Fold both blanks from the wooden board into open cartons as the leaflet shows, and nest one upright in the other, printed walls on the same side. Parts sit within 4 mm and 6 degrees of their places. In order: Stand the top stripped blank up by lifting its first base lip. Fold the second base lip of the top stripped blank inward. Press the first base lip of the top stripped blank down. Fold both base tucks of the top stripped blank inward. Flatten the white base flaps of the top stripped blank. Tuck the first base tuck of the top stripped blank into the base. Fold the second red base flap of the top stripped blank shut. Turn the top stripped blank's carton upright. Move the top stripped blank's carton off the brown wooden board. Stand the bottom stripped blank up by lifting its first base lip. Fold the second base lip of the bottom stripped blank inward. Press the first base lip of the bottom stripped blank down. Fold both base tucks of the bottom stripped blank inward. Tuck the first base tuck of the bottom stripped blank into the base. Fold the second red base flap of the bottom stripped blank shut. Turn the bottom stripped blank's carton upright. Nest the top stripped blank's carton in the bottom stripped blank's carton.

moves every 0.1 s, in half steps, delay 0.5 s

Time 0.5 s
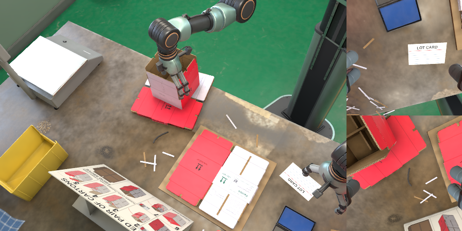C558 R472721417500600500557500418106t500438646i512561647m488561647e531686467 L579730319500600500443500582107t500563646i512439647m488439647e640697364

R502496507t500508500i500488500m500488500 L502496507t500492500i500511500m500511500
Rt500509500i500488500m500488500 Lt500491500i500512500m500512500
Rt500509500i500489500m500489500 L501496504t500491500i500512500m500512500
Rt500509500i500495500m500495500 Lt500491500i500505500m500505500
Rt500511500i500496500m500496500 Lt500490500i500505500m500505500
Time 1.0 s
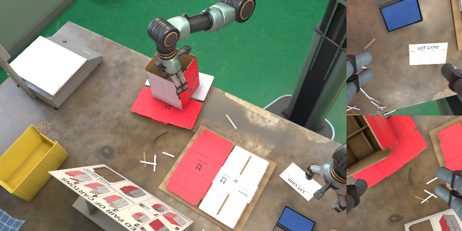C558 R472721418500600500557500418080t500447646i512544647m488544647e531686467 L579730319500600500443500582080t500553646i512456647m488456647e641696363

Rt500512500 Lt500489500
R501504504t500507499i500493499m500493499e497504500 L501504504t500497499i500505499m500505499e496506501
R501512504t500502500i500499500m500499500e497512500 L501512504t500487497i500511497m500511497e496516501
R501516504t500502500e497516500 L501514504t500497499i500501499m500501499e494520500
R500508503i500502500m500502500 L500508503t500489498i500505499m500505499
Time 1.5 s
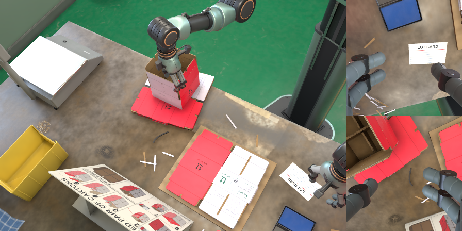C558 R472721418500600500557500418053t500461646i512530647m488530647e531686467 L579730320500600500443500582053t500540646i512470647m488470647e641697363

Lt500502501i500494501m500494501
hold
Li500495501m500495501
hold
hold
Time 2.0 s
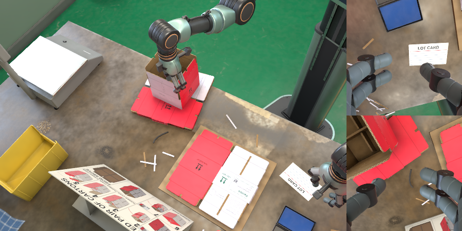C558 R472724418500600500557500418041t500470646i512527647m488527647e531688467 L579733320500600500443500582034t500528644i512477645m488477645e641699363

B504496508
B510490522
B518483538
L494498503 B525477551
B530473561
